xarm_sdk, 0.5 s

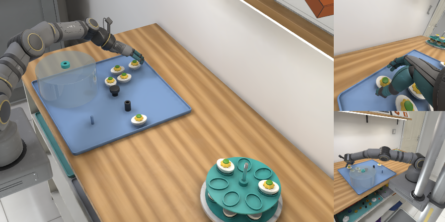R 640 305 56, 52 24 -82, 42 -91 0, 61, tips 13 3 105, 20 76 105, 5 76 106. Base. Camera 12 -1044 1021, 38 67 -64, 87 -50 0
arm.set_servo_cartesian([640.5, 305.5, 56.1, 180.0, -35.2, 24.5])
arm.set_gripper_position(642)
arm.move_thumb(12.5, 2.7, 104.5)
arm.move_index(20.5, 76.3, 105.5)
arm.move_middle(5.5, 76.0, 105.5)
base.move(0.0, 0.0, 0.0)

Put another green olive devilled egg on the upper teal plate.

arm.set_servo_cartesian([641.3, 304.5, 27.3, 180.0, -35.2, 24.5])
arm.set_gripper_position(525)
arm.move_thumb(12.7, 8.7, 104.5)
arm.move_index(19.5, 72.1, 105.5)
arm.move_middle(5.5, 71.2, 105.5)
base.move(0.0, 0.2, 0.0)
